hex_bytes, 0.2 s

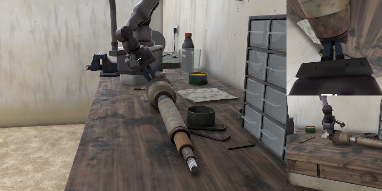R 24 193 1014, 50 86 12, -86 50 -2, 9. Camera 1169, -1 25 97, 100 2 0

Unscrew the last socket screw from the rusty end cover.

7FD7D37FF3CD80A7FFFF5
